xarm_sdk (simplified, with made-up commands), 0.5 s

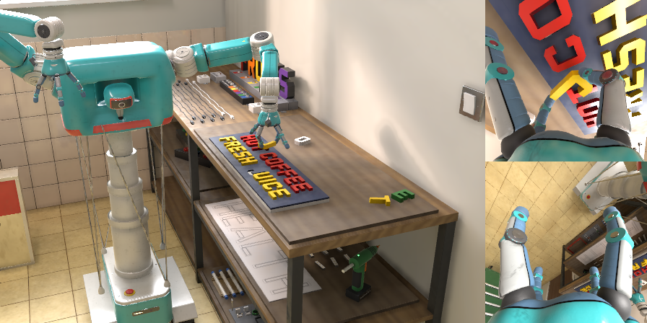R 359 -217 323, 0 0 -100, 0 100 0, 126, tips 0 -73 123, 72 0 123, 0 72 123, -72 0 123. L 402 488 73, 1 -2 -100, 34 -94 2, 55, tips 0 34 123, 98 0 107, 0 -35 123, -98 0 106. Base. Camera 2191 -264 844, -86 31 -40, 35 94 -2
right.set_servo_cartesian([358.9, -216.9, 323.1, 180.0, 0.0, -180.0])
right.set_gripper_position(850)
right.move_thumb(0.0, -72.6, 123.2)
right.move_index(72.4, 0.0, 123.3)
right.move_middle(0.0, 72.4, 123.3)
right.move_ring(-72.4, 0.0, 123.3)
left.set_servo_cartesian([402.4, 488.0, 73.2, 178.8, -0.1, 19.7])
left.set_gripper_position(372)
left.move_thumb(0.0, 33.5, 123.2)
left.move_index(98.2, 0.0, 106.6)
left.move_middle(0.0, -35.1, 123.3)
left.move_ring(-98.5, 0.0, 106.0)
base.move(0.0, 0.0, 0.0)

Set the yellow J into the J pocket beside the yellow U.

right.set_servo_cartesian([359.2, -217.1, 323.0, 180.0, 0.0, -180.0])
left.set_servo_cartesian([512.8, 413.2, 75.0, 178.1, -0.7, 2.6])
left.set_gripper_position(275)
left.move_thumb(0.0, 24.1, 120.9)
left.move_index(98.2, 0.0, 106.5)
left.move_middle(0.0, -21.1, 119.9)
left.move_ring(-98.6, 0.0, 105.9)
